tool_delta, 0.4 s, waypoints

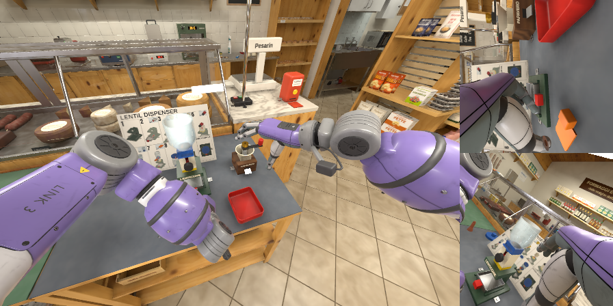R 67 279 325, -38 88 28, -70 -47 53, 96, tips 15 -12 123, 21 106 124, 4 106 125, -13 107 122. L -132 531 281, -73 64 25, -32 0 -95, 27, tips 16 -18 124, 15 -76 125, 6 -43 74, -10 -40 66. Base. Head 0 41. Camera 596, 0 66 75, 100 0 0

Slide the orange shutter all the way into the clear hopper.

R500499501500500500500t500500500i500500500r500500500 L539502532500500500501t500500500i500501500m500500500r500500500 B500500500
